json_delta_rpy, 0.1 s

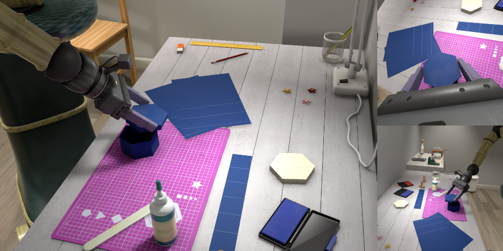R 440 172 776, 13 67 -73, 97 -24 -5, 84. Camera 1182 -91 1311, -72 36 -59, 48 88 -6

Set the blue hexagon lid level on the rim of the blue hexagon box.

{"arm": {"position": {"x": -0.5, "y": -4.3, "z": -4.0}, "rotation": {"roll": -0.1, "pitch": 0.4, "yaw": -0.1}, "grip": 0.75}}
